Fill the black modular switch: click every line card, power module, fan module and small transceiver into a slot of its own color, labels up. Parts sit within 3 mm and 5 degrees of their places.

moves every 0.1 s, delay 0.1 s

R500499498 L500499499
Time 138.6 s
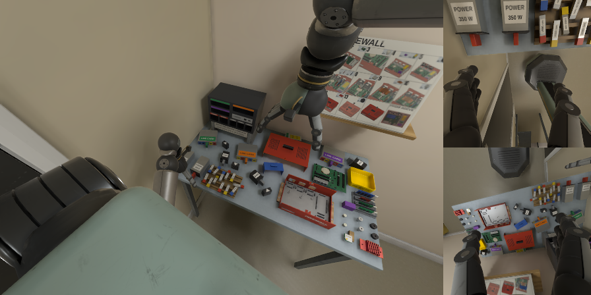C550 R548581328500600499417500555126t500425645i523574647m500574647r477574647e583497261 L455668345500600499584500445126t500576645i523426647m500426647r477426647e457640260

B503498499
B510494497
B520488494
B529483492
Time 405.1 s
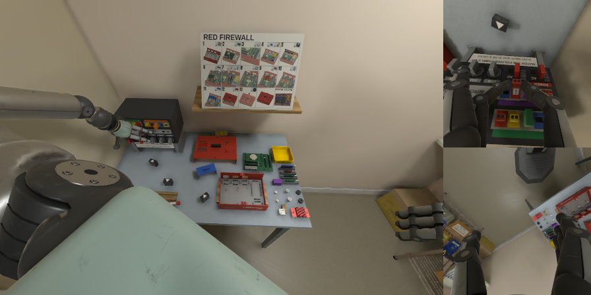C550 R606584262500600499417500555126t500425645i523574647m500574647r477574647e627505191 L391650395503589545400500505011t500514645i523416643m500486646r477410639e380537303

hold
L500499500
L500499499
hold
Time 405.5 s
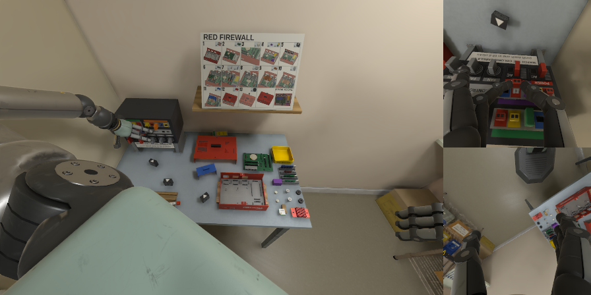C550 R606584262500600499417500555126t500425645i523574647m500574647r477574647e627505191 L391650396503589545400500505011t500514645i523416643m500486646r477410639e380537304

Lt500495498m500506498
Lt500498499m500502499
Lt500501500m500499500
hold
Lt500501500
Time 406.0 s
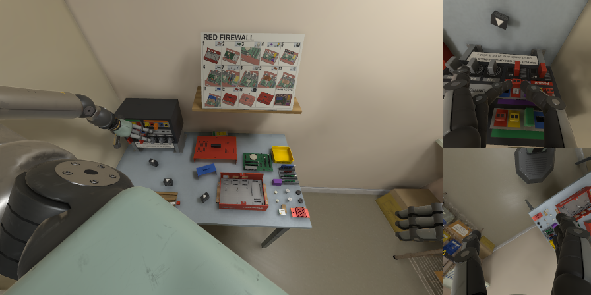C550 R606584262500600499417500555126t500425645i523574647m500574647r477574647e627505191 L391650395503589545400500505013t500515645i523416643m500484646r477410639e380537304

Lt500501500m500499500
Lt500504500m500497500
Lt500507500i500494496m500495500r500496497
Lt500506500i500490493r500494495
Li500489493m500498500r500495496
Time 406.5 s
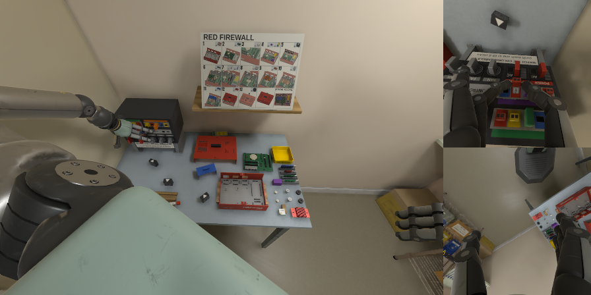C550 R606584262500600499417500555126t500425645i523574647m500574647r477574647e627505191 L391650395503589545400500505021t500519645i523413641m500481646r477409639e380537304

L500498497i500489492r500490492
L500498492503502500500i500491493r500490492
L501499486505506500500i500493494
L504501483507509499500r500496497
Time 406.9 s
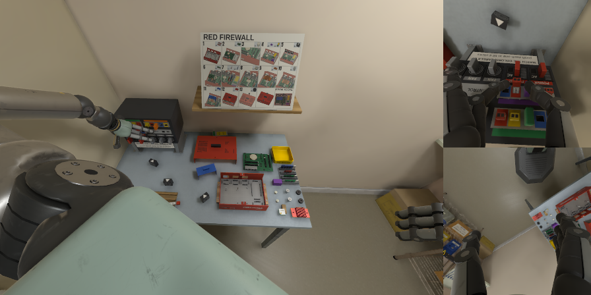C550 R606584262500600499417500555126t500425645i523574647m500574647r477574647e627505191 L391650394503588547400500506025t500522645i523402633m500479646r477403634e380536302

L509502483508510499500r500497497
L512502488507508499500
L512502494505506499500
L508501502
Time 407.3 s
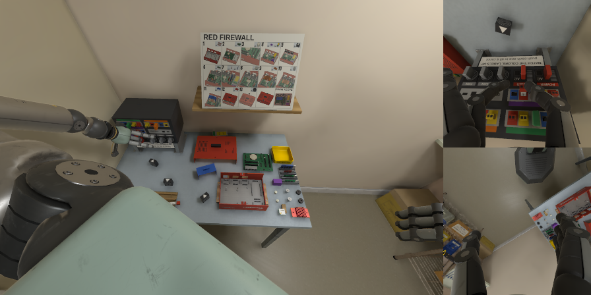C550 R606584262500600499417500555126t500425645i523574647m500574647r477574647e627505192 L395651389511583555402500519025t500522645i523398629m500479646r477399630e379533299

L505500509501502500500
L502499514
L501498517
L502497520
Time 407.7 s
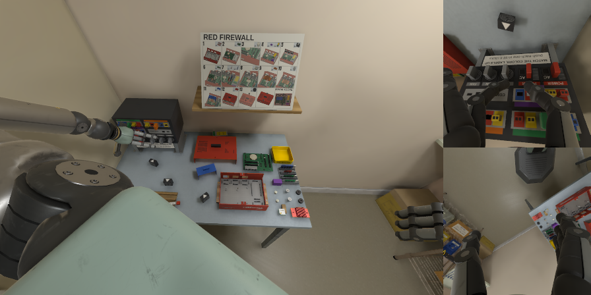C550 R606584262500600499417500555126t500425645i523574647m500574647r477574647e627505192 L397652391513582555403500523023t500520644i523398629m500479646r477398629e379535301

L501500515
L501499512
L501497513
L502497516
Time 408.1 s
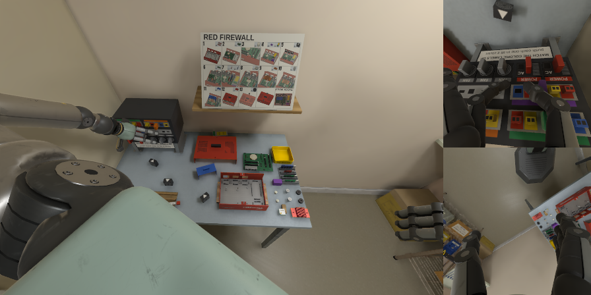C550 R606584262500600499417500555126t500425645i523574647m500574647r477574647e627505192 L397652398512583555403500522022t500519644i523398629m500479646r477397629e380539304

L503497520t500506502
L504497519t500507503
Lt500509503
Lt500510504
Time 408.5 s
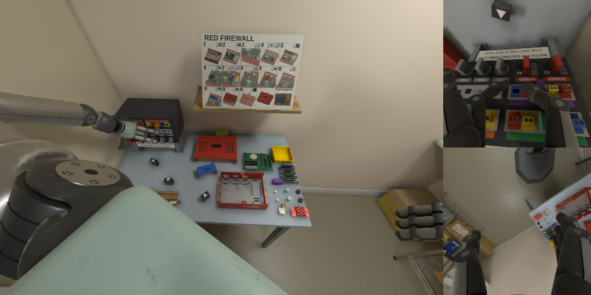C549 R606584263500600500417500555126t500425645i523574647m500574647r477574647e627505194 L397652401511583554402500521020t500517643i523398629m500479646r477397629e380540307

Lt500511504
L505497517t500512504
L505497507t500513504
L504497494t500514505
